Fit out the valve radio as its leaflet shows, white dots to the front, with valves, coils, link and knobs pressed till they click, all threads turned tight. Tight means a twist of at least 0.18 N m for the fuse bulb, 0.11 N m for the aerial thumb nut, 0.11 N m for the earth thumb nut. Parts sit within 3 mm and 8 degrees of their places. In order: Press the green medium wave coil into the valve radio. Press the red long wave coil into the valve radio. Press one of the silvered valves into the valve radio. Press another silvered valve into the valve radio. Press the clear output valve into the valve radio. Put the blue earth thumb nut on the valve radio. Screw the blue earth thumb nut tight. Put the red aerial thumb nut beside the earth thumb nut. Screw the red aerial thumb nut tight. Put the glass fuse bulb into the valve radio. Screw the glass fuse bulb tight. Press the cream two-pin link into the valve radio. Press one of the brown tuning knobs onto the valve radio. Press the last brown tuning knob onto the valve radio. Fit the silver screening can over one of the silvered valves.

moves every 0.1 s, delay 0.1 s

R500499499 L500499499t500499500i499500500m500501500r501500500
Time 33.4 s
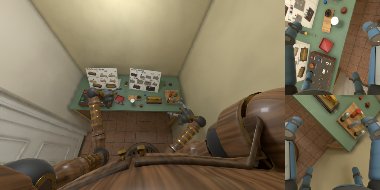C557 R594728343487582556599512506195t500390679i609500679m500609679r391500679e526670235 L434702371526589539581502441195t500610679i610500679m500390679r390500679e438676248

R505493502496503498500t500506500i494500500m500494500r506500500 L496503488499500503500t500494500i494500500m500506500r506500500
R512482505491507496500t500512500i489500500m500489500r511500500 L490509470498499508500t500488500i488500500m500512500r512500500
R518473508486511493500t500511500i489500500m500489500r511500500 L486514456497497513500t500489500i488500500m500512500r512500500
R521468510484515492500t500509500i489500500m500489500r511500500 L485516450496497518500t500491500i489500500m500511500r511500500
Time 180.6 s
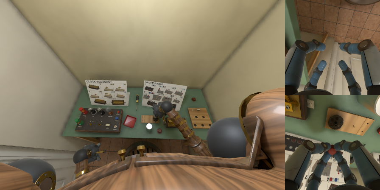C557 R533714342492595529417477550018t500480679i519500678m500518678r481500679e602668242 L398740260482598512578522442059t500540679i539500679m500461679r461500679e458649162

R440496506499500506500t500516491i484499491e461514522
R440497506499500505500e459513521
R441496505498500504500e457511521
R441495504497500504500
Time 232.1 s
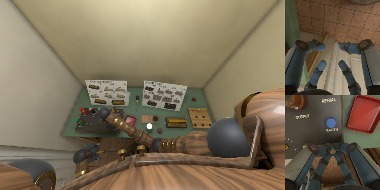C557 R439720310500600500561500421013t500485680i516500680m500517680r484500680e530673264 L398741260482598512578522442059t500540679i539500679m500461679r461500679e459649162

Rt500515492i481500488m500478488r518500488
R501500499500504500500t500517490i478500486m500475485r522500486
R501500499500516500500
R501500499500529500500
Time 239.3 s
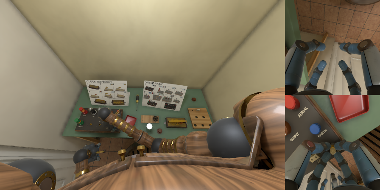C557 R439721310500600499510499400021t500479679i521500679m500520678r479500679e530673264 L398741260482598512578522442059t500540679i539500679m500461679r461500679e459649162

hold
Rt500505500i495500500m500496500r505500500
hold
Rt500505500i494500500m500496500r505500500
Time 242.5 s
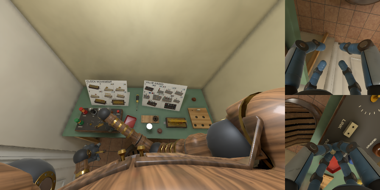C557 R440721310501600499533500594008t500487678i515497679m504515677r488503678e526672257 L398741260482598512578522442059t500540679i539500679m500461679r461500679e459649162

R499498501501520500500i464507474m494467476r532494476
R499498501501516500500
R500497501500514500500t501523484i464508474m492467476r532492476
R500497501500513500500t501523484i464509473m491467476e501500504
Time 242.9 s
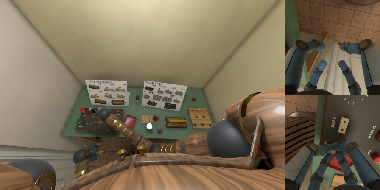C557 R440721310500600500558500581008t500487678i515496679m505515677r488504677e526672256 L398741260482598512578522442059t500540679i539500679m500461679r461500679e459649162

R500498501500512500500t501523484i464510473m490467476r531490476
R501498501500512501500t501523484i465511473r532488475
R501497501501512501500
R501497501501511500500t501523484i466513474m488467476r533486475
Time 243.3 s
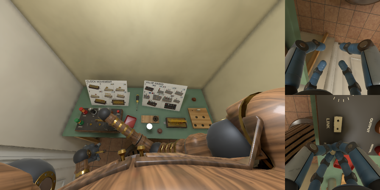C557 R440721310500600500572500569008t500487678i514495678m506515677r487506678e527672257 L398741260482598512578522442059t500540679i539500679m500461679r461500679e459649162

R501497501500510500500t501523484i466514474m487467476r533485475
R501497501500509500500t502523484i466515473r533484474
R501497501500509500500t502523484i466516473m486467475r533483474
R501497501500510500500t502523484m485467475
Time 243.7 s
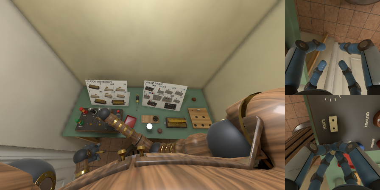C557 R440721310500600500581500559008t500487678i514495678m506514677r487506678e527672257 L398741260482598512578522442059t500540679i539500679m500461679r461500679e459649162

R501497501500510500500t502523484i466517473m484467475r533482473
R501497501501509500500t502523484i466518473r533481473
R501497501501508500500t502523484i466519473m483467475r533480473
R501497501500508501500t502523484i466520474
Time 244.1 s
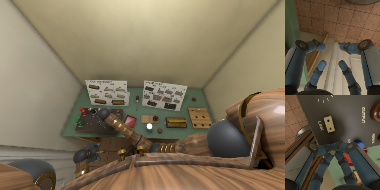C557 R440721310500600500588500547008t500487678i513495678m506515677r487505678e526672256 L398741260482598512578522442059t500540679i539500679m500461679r461500679e459649162

R502497501500507501500t502523484m482467475r534479473
Rt502523484i467521474r534478472
Rt503523484m481467475
Rt503523484i467522473
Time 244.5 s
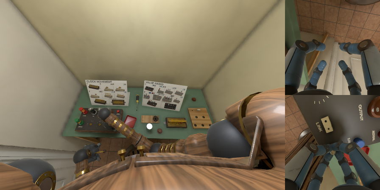C557 R440721310500600500591501542008t500487678i513495678m506515678r487499678e527672256 L399741260482598512578522442059t500540679i539500679m500461679r461500679e459649162

R503498500500502499500i471520477m484466474r532492474
Ri476508482r533498475
Ri482485487m516472480r533510475
Rt500517489i493487496m516485491r525508483
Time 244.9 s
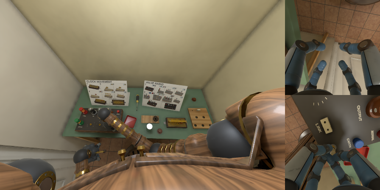C557 R439721310500600500592500540000t500487678i497516666m482504670r488490677e526672256 L399741260482598512578522442059t500540679i539500679m500461679r461500679e459649162

Rt500505498i507488506m515501503r508507496
Rt500495501i516495510m508511507r495504502
Rt500493501i520488511m514514507r492504502
R501501500500499500500i515490507r494504501
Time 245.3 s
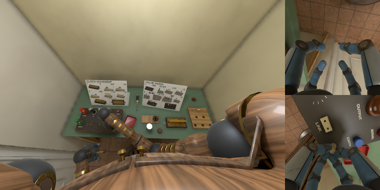C557 R440721310500600500592500539007t500484679i506513673m488510675r485493678e526672256 L398741260482598512578522442059t500540679i539500679m500461679r461500679e459649162

Rr496505500
Ri504496501
Ri502497500m501501500
R502500500500496500500i502497500m502501500r499501500
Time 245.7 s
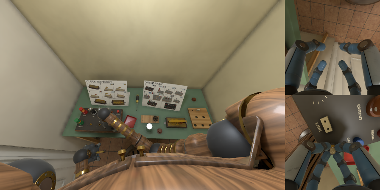C557 R439721310500600500592500540020t500479679i519503678m497519678r480498678e526672256 L398741260482598512578522442059t500540679i539500679m500461679r461500679e459649162

R502500500500479500500
R501499500500461500500i501499501m502502501
R501499500500452500500i501499501r500501501
R501500500500451500500
